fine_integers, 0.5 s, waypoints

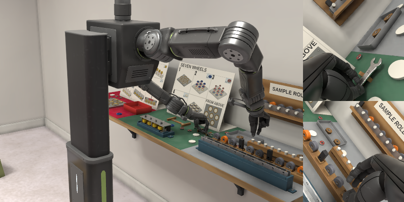R 401 -380 151, 0 0 -100, 96 29 0, 16, tips 12 25 104, 20 54 105, 5 54 106, -8 33 55, -18 33 50. L 516 12 19, 31 -9 -95, -87 37 -32, 3, tips 17 -32 103, 19 -50 105, 4 -46 103, -8 -34 52, -17 -33 47. Base. Camera -706 -1219 640, 57 78 -27, 81 -59 1
40109,-37981,15112,18692,25231,-28,1630,1229,2501,10432,2014,5374,10535,501,5408,10570,-830,3345,5540,-1797,3312,5019,51626,1227,1904,-16200,24198,-3675,330,1713,-3193,10325,1891,-4973,10507,395,-4594,10346,-810,-3390,5183,-1732,-3299,4696,0,0,0

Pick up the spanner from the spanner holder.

40078,-37988,15119,18694,25234,-26,1636,1233,2461,10435,2014,5380,10534,501,5415,10568,-834,3340,5531,-1778,3313,5031,51620,1201,1858,-16202,24201,-3676,0,1099,-3723,10181,1946,-4452,10407,531,-4442,10313,-803,-3380,4865,-1740,-3302,4408,-3,6,0
